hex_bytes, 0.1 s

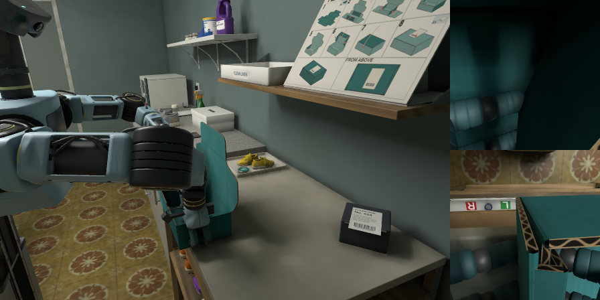R -101 517 688, -3 99 9, -37 -10 92, 5, tips 19 -11 106, 19 11 106, -19 11 106, -19 -10 106. L -159 530 905, 0 100 0, -37 0 93, 0, tips 19 6 107, 19 -7 107, -19 -7 107, -19 6 107. Base. Camera 1403, -1 33 95, 100 4 0

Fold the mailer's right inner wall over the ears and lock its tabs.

8017FA8178597FC7F3F7180080080080080080080080D805800800800800800800800800800FFF800800800800800800800800800800800800800800800
